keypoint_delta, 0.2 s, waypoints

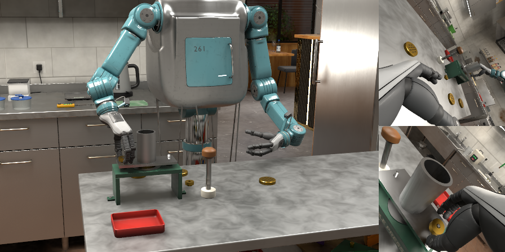R -192 422 1356, 6 100 -1, 53 -4 -85, 47, tips 15 16 124, 22 77 125, 4 78 125. L 225 459 1692, -99 -13 -1, 3 -31 95, 96, tips 15 12 123, 21 -106 124, 4 -106 125. Base. Camera 556, 0 23 97, 100 -1 0

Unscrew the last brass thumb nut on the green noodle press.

R482499499528503498518493483t500499500i500500500m500501500 L500500500 B500500500
